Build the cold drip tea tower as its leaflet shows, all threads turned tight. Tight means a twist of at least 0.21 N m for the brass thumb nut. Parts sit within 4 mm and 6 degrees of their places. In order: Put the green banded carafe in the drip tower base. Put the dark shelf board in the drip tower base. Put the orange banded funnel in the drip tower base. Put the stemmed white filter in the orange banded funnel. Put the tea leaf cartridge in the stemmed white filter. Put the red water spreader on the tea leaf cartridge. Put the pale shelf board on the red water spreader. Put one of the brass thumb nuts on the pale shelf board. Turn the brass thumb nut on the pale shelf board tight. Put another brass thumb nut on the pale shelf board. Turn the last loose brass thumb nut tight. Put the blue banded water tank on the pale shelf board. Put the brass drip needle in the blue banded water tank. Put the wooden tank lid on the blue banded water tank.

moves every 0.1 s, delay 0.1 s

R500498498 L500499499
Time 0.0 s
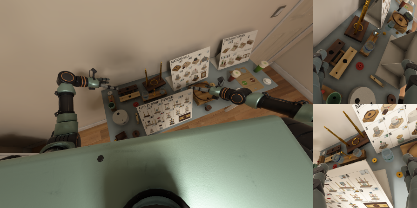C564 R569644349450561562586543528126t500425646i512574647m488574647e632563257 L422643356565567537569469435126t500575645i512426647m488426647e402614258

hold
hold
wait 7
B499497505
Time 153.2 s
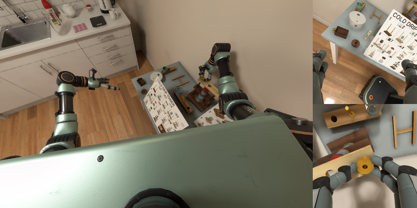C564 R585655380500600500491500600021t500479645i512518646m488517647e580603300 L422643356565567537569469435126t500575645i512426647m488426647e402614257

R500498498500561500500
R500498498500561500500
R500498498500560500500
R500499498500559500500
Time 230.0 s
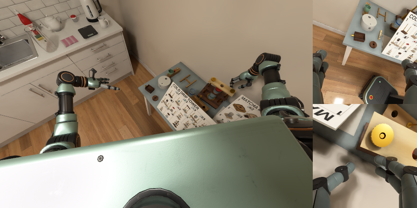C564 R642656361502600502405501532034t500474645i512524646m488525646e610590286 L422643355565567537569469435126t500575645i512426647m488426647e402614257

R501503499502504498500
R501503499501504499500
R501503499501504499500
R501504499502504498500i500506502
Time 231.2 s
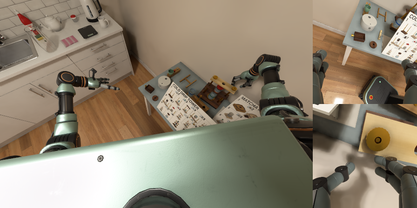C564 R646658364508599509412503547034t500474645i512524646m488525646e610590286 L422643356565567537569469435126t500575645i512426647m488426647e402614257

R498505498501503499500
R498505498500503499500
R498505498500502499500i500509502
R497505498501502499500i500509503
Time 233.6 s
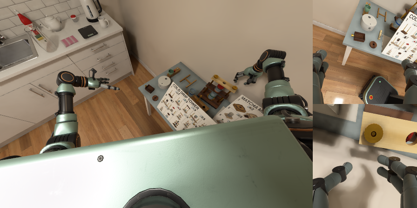C564 R649650367511599512414503551044t500469646i512530647m488530646e611588287 L422643356565567537569469435126t500575645i512426647m488426647e402614257

R487498488495491504500
R488498488495490504500
R487499488495490504500
R487499488495490503500
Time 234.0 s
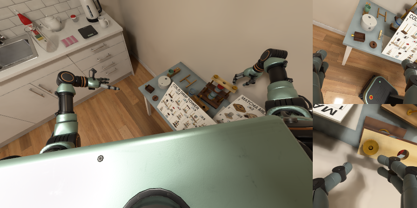C564 R644649362505600506408502539044t500469646i512530647m488530646e613588284 L422643356565567537569469435126t500575645i512426647m488426647e402614257

R488501489495491503500
R491502491496493503500
R494506495498496502500
R497510497
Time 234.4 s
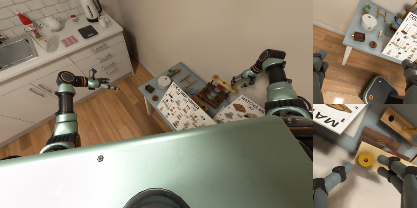C564 R639650359500600500404500528044t500469646i512530647m488530646e613588283 L422643356565567537569469435126t500575645i512426647m488426647e402614257

R498512498
R499511498
hold
R499501498
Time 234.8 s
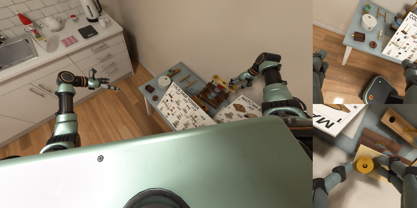C564 R639656358500600500404500528044t500469646i512530647m488530646e611590284 L422643356565567537569469435126t500575645i512426647m488426647e402614257

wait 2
R500499498500499500500t500505500i500494500m500496500
R500499498501498499500
R500499498501498499500t500505500m500496500
Rt500505500i500494500m500496500
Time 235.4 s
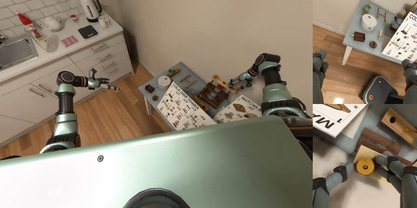C564 R639656358501600500403500526036t500473645i512525647m488527646e612590283 L422643356565567537569469435126t500575645i512426647m488426647e402614257

Rt500505500i500494500m500496500
Rt500505500i500494500m500496500
Rt500505500i500494500m500496500
Rt500505500i500499499m500496500
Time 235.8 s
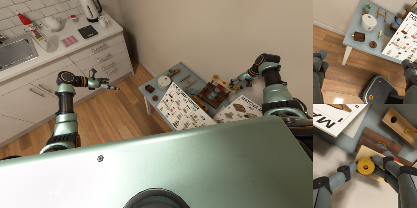C564 R639656358501600500403500526026t500478645i512520647m488523646e612590283 L422643356565567537569469435126t500575645i512426647m488426647e402614257

Rt500499500i500500499m500496500
Rt500499499m500496500
Rt500504499i500496499m500499500
Rt500508498i500494499m500498499
Rt500509498i500494499m500497499
hold
Rm500496499
R499498499500514500500i500494498
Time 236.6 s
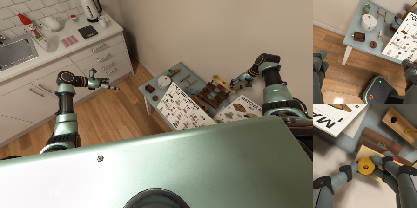C564 R639656358501600500403500526022t500481646i512519647m488520646e612590283 L422643356565567537569469435126t500575645i512426647m488426647e402614257

R499498498500535500500
R499499498500551500500i500493498
R499499498500556500500m500495498
R499499498500557500500t500508497
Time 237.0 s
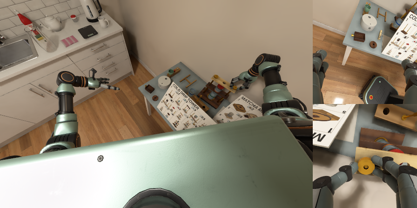C564 R639656358501600500421500562022t500481646i512519647m488520646e612590283 L422643356565567537569469435126t500575645i512426647m488426647e402614257

R499499498500556500500
R499498498500557500500t500509497i500493498
R499498498500557500500m500494498
R499499498500557500500i500492498
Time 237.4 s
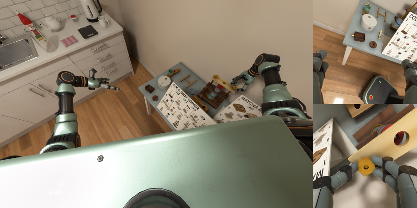C564 R639656358500600499490501599022t500481645i512519647m488520646e612590283 L422643356565567537569469435126t500575645i512426647m488426647e402614257

R500499498500557500500
R500498498500544500500
R500498498500521499500
hold
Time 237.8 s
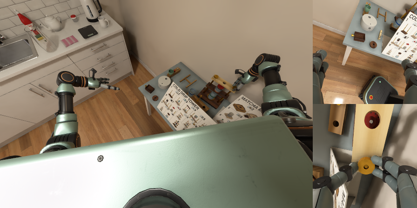C564 R639656358500600499559501581022t500481646i512519647m488520646e612590283 L422643356565567537569469435126t500575645i512426647m488426647e402614257

hold
R501499497500502500500
R501499497500508500500t500515494i500489496m500488496
R501499497500516500500t500523489i500483493m500482493
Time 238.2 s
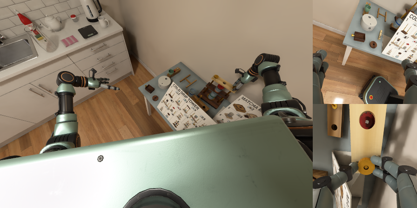C564 R639656358500600499564500577021t500481646i512518647m488520646e612590283 L422643355565567537569469435126t500575645i512426647m488426647e402614257

R501499497500520500500t500525488i500481492m500480492
R501498497500520500500
R502498496500513499500i500483493m500479492
R502498496500506499500
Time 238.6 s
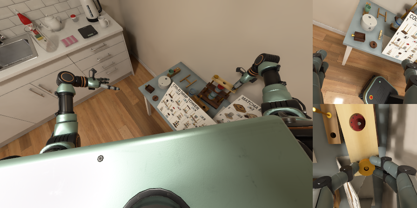C564 R638656358499600500580501560019t500482645i512516646m488520646e612590283 L422643355565567537569469435126t500575645i512426647m488426647e402614256

hold
hold
R500498498500500500500
hold
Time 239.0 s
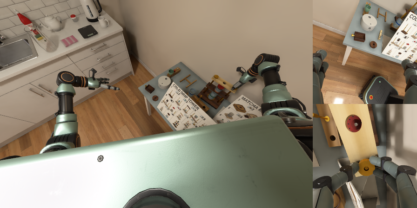C564 R638656358500600500583500556019t500482645i512516646m488520646e612590282 L422643355565567537569469435126t500575645i512426647m488426647e402614256

hold
hold
R499498498500500500500
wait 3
R499498498500500500500
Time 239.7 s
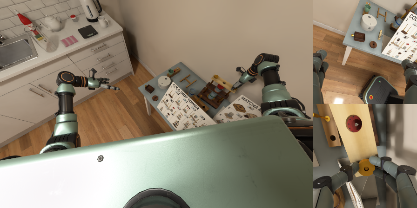C564 R638656358500600500583500556019t500482645i512516646m488520646e611591283 L422643355565567537569469435126t500575645i512426647m488426647e402614257

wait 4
Rt500513495i500491497m500488496
Rt500501500i500499500m500499500
Rt500499500i500501500m500501500
Rt500498500i500502500m500502500
Rt500497500i500503500m500503500
Rt500492500i500509500m500506500
Rt500492500i500511500m500508500
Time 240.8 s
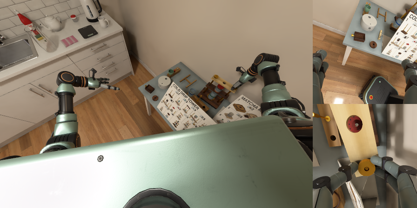C564 R638656359500600500583500556025t500479645i512518647m488524646e611591283 L422643356565567537569469435126t500575645i512426647m488426647e402614257

Rm500504500
Rt500497500i500504500m500499500
Rm500498500
hold
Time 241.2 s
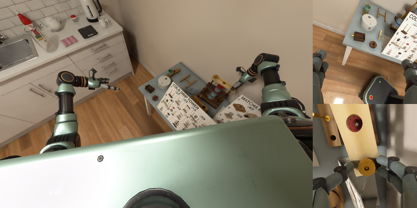C564 R638656359500600500583500556040t500472645i512529647m488529647e611591284 L422643356565567537569469435126t500575645i512426647m488426647e402614257

hold
R501490497500501500500
R501480496t500495500i500504500m500504500
R496473496501502499500t500487500i500512500m500513500
R486473498502503500500t500484500i500516500m500516500
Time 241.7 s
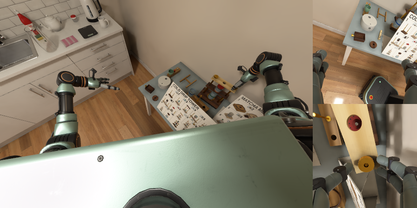C564 R638652358500600500583500556042t500470645i512529647m488529647e613589282 L422643356565567537569469435126t500575645i512426647m488426647e402614257

R471482499504507501500
R457495500506511502500
R447504500507513503500
R445506502507513503500
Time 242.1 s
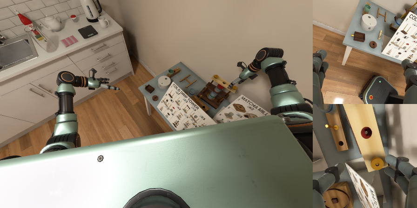C564 R628646359499600505588498548072t500455645i512544647m488544647e617588276 L422643356565567537569469435126t500575645i512426647m488426647e402614257

R447510505507513503500t500499500
R448516508508514503500
R453523510508513502500
R456528513508513502500
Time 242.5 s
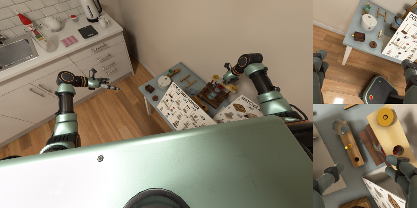C564 R606650361498599516595497530074t500454645i512545647m488544647e613596272 L422643356565567537569469435126t500575645i512426647m488426647e402614257

R461533516507512502500
R466536518507512502500
R467539519507511502500
R469538519507511502500
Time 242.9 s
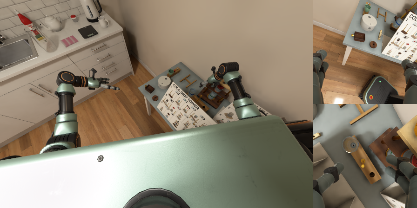C564 R590664368499597526599498512074t500454645i512545647m488544646e597610273 L422643356565567537569469435126t500575645i512426647m488426647e402614257

R475538514506509501500
R482535510504507500500
R491530504
R497523501501501500500
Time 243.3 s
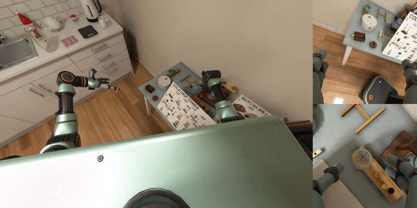C564 R579681375501594533600499498074t500454645i512545647m488544646e580617277 L422643356565567537569469435126t500575645i512426647m488426647e403614257

R501513499
hold
hold
hold
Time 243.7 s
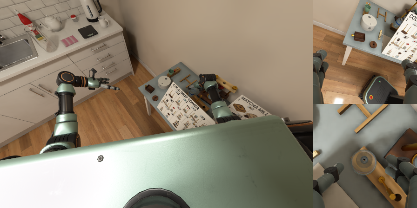C564 R579686376501594534600499498074t500454645i512545647m488544646e579617277 L422643356565567537569469435126t500575645i512426647m488426647e402614257

hold
hold
R501499499
R502499499
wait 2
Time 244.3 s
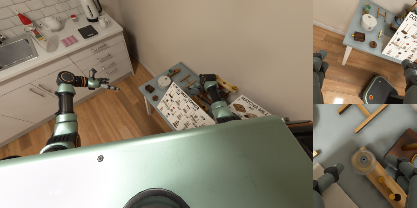C564 R579686376501594533600499498074t500454645i512545647m488544646e579617277 L422643356565567537569469435126t500575645i512426647m488426647e402614257

hold
R497508500501500501500
R495518501t500503500i500497500m500497500
R496526501t500506500i500496500m500496500
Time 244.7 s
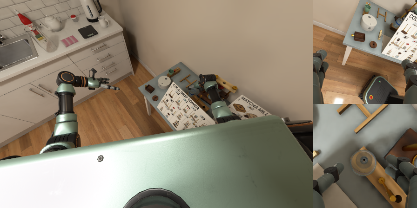C564 R578690376500594534600500498073t500454645i512545647m488544647e577618278 L422643356565567537569469435126t500575645i512426647m488426647e402614257

R499526501t500503500i500497500m500497500
R500524500t500506500i500495500m500495500
R500517499t500499500i500499500m500500501
R500508499t500499500m500501500
